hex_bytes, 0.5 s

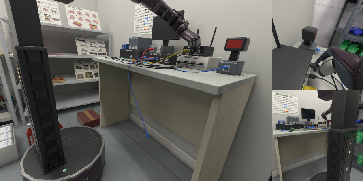R 328 -20 723, 44 87 21, 44 -1 -90, 0, tips 10 32 103, 13 50 106, 6 37 52, -8 36 47, -18 35 43. Base. Camera 939, 2 31 95, 100 -6 0

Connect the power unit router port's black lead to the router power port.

80A82480E800800800FFC80E7F380880C7FD7EC800800800800800800800800800800800800
